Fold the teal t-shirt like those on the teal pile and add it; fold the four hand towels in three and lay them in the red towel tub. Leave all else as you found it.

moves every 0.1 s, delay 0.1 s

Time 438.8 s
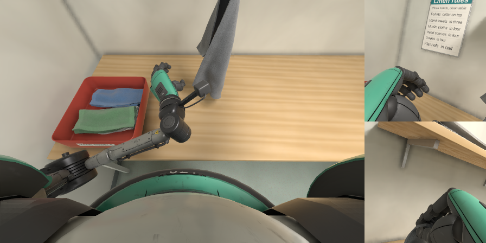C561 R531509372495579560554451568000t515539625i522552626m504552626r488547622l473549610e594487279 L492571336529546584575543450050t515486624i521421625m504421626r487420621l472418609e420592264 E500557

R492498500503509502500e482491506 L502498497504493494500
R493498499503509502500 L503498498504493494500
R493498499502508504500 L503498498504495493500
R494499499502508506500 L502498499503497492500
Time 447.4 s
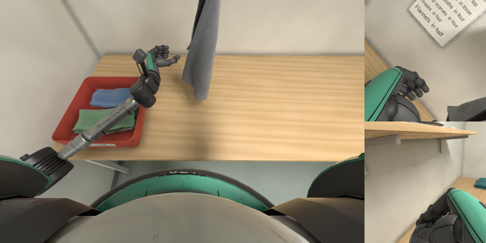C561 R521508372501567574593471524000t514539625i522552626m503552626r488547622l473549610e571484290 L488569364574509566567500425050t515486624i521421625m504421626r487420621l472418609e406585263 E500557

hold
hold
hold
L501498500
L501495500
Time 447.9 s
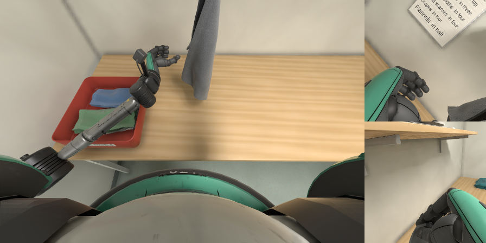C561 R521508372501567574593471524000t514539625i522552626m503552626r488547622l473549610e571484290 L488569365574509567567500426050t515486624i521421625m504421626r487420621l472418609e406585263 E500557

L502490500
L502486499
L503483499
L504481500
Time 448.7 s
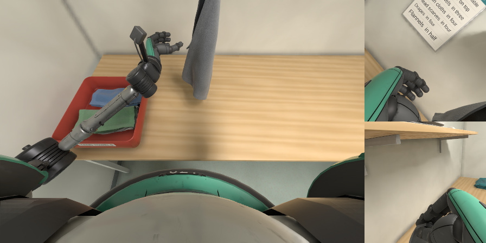C561 R521508372501567574593471524000t514539625i522552626m503552626r488547622l473549610e571484290 L491557365574509567567501426050t515486624i521421625m504421626r487420621l472418609e407582269 E500557

L506480502
L507481503
L509483504
L512486505e510495514
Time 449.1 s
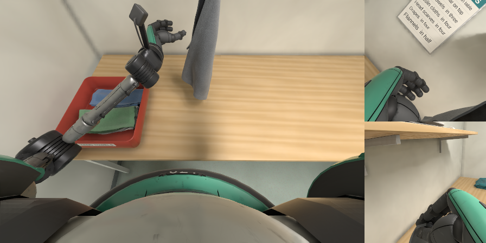C561 R521508372501567574593471524000t514539625i522552626m503552626r488547622l473549610e571484290 L494549366574509567567501426050t515486624i521421625m504421626r487420621l472418609e410581274 E500557

L513489508
L514492511
L514495512
L514496513
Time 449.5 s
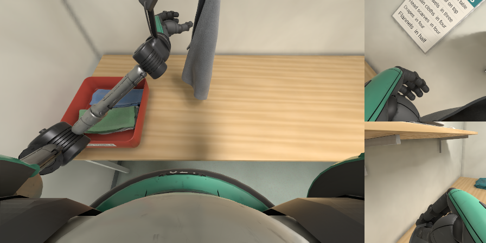C561 R521508372501567574593471524000t514539625i522552626m503552626r488547622l473549610e571484290 L499545370574509567567501426050t515486624i521421625m504421626r487420621l472418609e415579280 E500557

L514497514
L513499514
L511500513
L509500512
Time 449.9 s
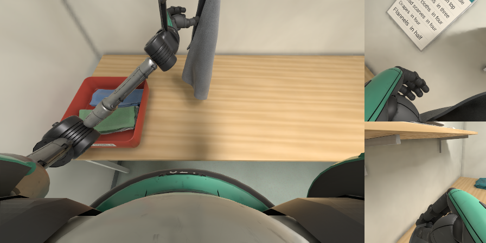C561 R521508372501567574593471524000t514539625i522552626m503552626r488547622l473549610e571484290 L505544376574509567567501426050t515486624i521421625m504421626r487420621l472418609e422578284 E500557

L506500508e505496506
L503500505
hold
hold
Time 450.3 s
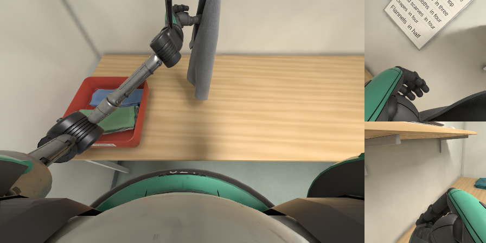C561 R521508372501567574593471524000t514539625i522552626m503552626r488547622l473549610e571484290 L507545379574509567567501426050t515486624i521421625m504421626r487420621l472418609e425577286 E500557

L500500500
L500500500
hold
hold
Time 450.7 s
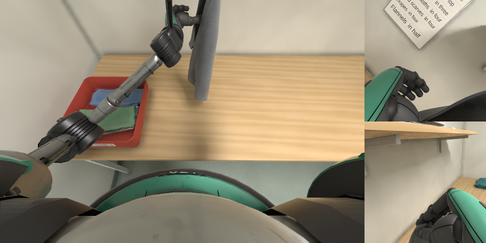C561 R521508372501567574593471524000t514539625i522552626m503552626r488547622l473549610e571484290 L507545379574509567567501426050t515486624i521421625m504421626r487420621l472418609e425577287 E500557

hold
hold
hold
hold
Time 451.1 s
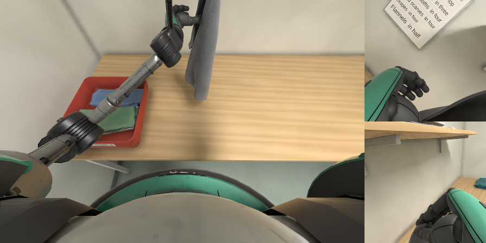C561 R521508372501567574593471524000t514539625i522552626m503552626r488547622l473549610e571484290 L507545379574509567567501426050t515486624i521421625m504421626r487420621l472418609e425577287 E500557

hold
hold
hold
hold
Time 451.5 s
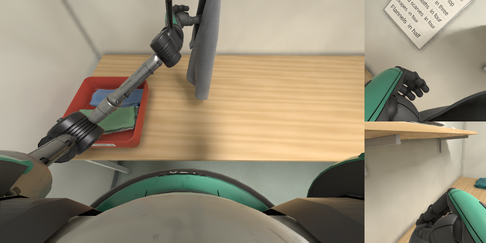C561 R521508372501567574593471524000t514539625i522552626m503552626r488547622l473549610e571484290 L507545379574509567567501426050t515486624i521421625m504421626r487420621l472418609e425577287 E500557

hold
hold
hold
hold
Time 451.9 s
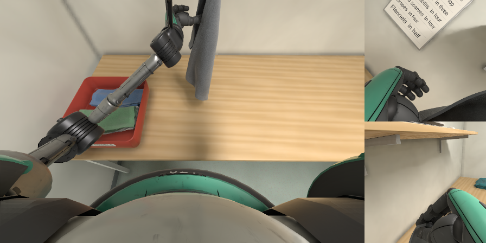C561 R521508372501567574593471524000t514539625i522552626m503552626r488547622l473549610e571484290 L507545379574509567567501426050t515486624i521421625m504421626r487420621l472418609e425577287 E500557

hold
hold
hold
hold
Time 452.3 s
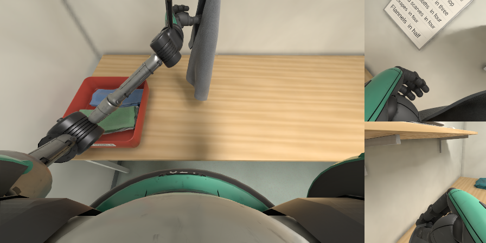C561 R521508372501567574593471524000t514539625i522552626m503552626r488547622l473549610e571484290 L507545379574509567567501426050t515486624i521421625m504421626r487420621l472418609e425577287 E500557

hold
hold
hold
hold
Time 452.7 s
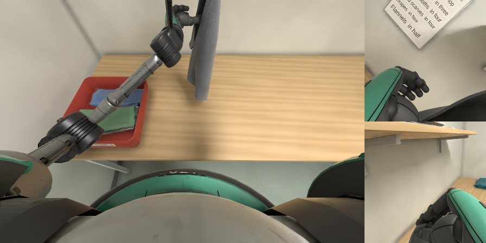C561 R521508372501567574593471524000t514539625i522552626m503552626r488547622l473549610e571484290 L507545379574509567567501426050t515486624i521421625m504421626r487420621l472418609e425577287 E500557

hold
hold
hold
hold
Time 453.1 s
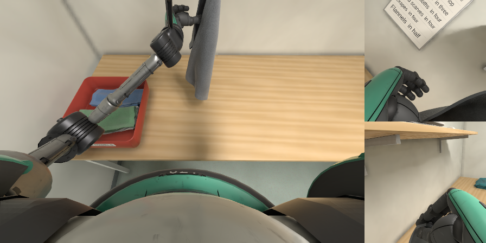C561 R521508372501567574593471524000t514539625i522552626m503552626r488547622l473549610e571484290 L507545379574509567567501426050t515486624i521421625m504421626r487420621l472418609e425577287 E500557

hold
hold
L500501500
L499502500
L499505499
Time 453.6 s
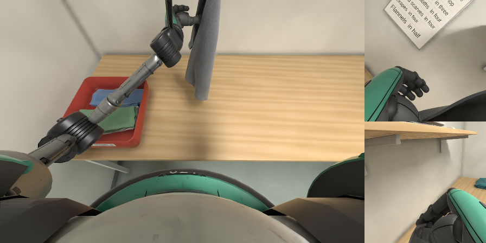C561 R521508372501567574593471524000t514539625i522552626m503552626r488547622l473549610e571484290 L507545379574509567567501426050t515486624i521421625m504421626r487420621l472418609e425577286 E500557

L498507499
L498509499
L497509499
L497510499
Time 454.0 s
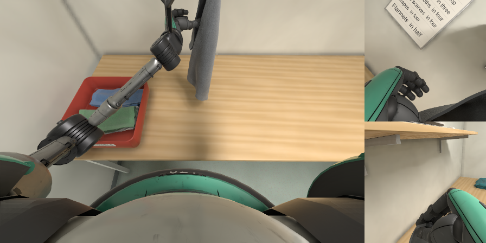C561 R521508372501567574593471524000t514539625i522552626m503552626r488547622l473549610e571484290 L507548379574509567567501426050t515486624i521421625m504421626r487420621l472418609e425578285 E500557

L497510499
L496510499
L496510499
L496510499e494502496
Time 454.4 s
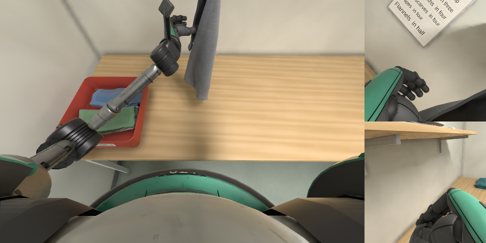C561 R521508372501567574593471524000t514539625i522552626m503552626r488547622l473549610e571484290 L505552379574509567567501426050t515486624i521421625m504421626r487420621l472418609e423580283 E500557

L496509498
L496509498
L496509498
L495510498
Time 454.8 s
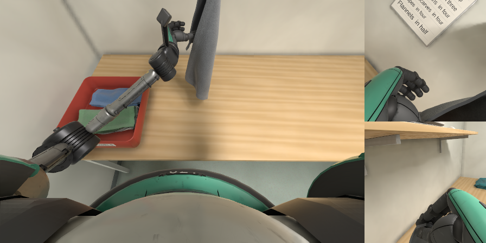C561 R521508372501567574593471524000t514539625i522552626m503552626r488547622l473549610e571484290 L504556378574509567567501426050t515486624i521421625m504421626r487420621l472418609e421581281 E500557

L495510498
L496510499
L496509499
L496508499
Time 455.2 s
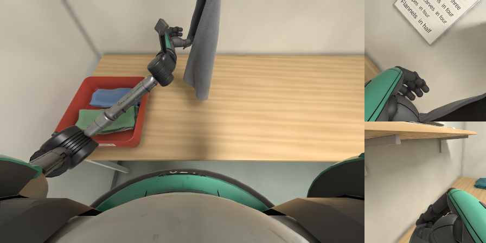C561 R521508372501567574593471524000t514539625i522552626m503552626r488547622l473549610e571484290 L502560377574509567567501426050t515486624i521421625m504421626r487420621l472418609e420583278 E500557

L497507499
L497506500
L498503500
hold
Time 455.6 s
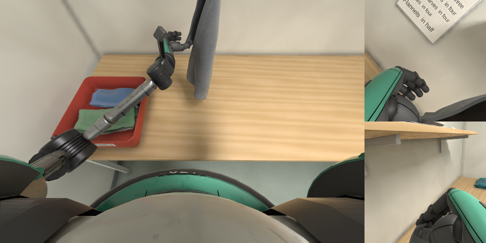C561 R521508372501567574593471524000t514539625i522552626m503552626r488547622l473549610e571484290 L500564377574509567567501426050t515486624i521421625m504421626r487420621l472418609e419584276 E500557

hold
hold
hold
hold
